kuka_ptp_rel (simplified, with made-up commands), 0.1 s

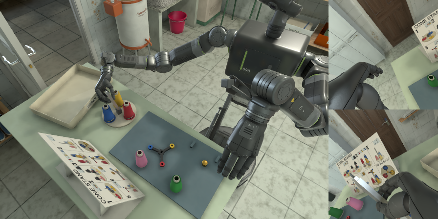R joints 35 47 23 55 86 -84 16, 518 -529 169, 26 90 -34, 93 -33 -16, 8, tips 16 35 125, 24 59 126, 7 58 124, -10 43 56, -22 42 50. L joints 95 8 -46 64 43 -105 37, 603 71 380, 0 0 -100, -100 0 0, 96, tips 15 12 123, 21 -106 124, 4 -106 125, -13 -107 122, -28 -104 102. Torso joints 338. Camera 938 78 941, -51 -36 -78, -56 83 -1

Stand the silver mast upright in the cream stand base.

R: PTP_REL {A1 -1.24, A2 -0.52, A3 2.39, A4 -0.42, A5 1.85, A6 -0.29, A7 -1.68}
R: GRIP(0.0)
R: SET_thumb({thumb_x 1.4, thumb_y 0.3, thumb_z -0.5})
